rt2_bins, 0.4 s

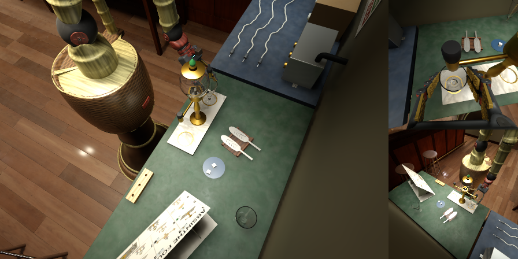R 446 185 994, 63 -15 -76, -22 -98 1, 73. Base. Camera 701 -433 1862, -23 39 -89, 91 40 -6

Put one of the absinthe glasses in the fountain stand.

0 128 128 128 128 128 128 78 128 128 128
